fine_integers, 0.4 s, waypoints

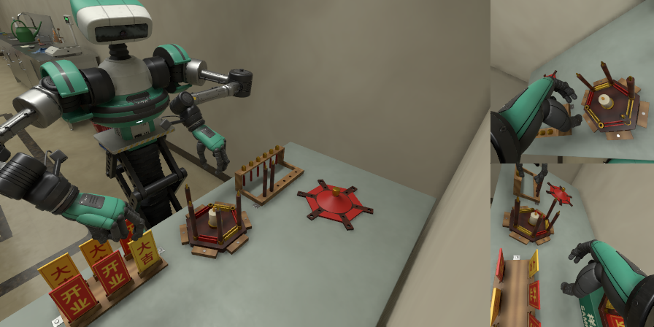R 541 -322 239, -1 1 -100, 56 83 1, 52, tips 15 13 124, 24 80 125, 6 81 125, -10 40 66, -22 39 59. L 462 18 214, 1 -1 -100, -96 -28 0, 34, tips 15 -22 124, 23 -71 125, 6 -71 126, -10 -40 66, -22 -39 60. Base. Camera 1018 -415 689, -57 61 -55, 73 68 -1
54055,-32186,23890,-9243,-29930,-156,5218,1473,1318,12426,2417,8019,12508,628,8053,12496,-986,4030,6585,-2168,3908,5906,46216,1785,21366,25035,-18870,227,3404,1540,-2210,12426,2339,-7096,12546,613,-7133,12559,-1006,-4030,6557,-2172,-3922,5958,0,0,0

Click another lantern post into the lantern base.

54051,-32204,23976,-9246,-29940,-153,5225,1510,1266,12424,2415,8024,12506,625,8059,12492,-990,4051,6528,-2136,3911,5859,50806,16318,20383,23349,-21000,160,3409,1560,-2142,12448,2337,-7113,12549,610,-7140,12556,-1010,-4004,6571,-2146,-3932,5958,7,18,2
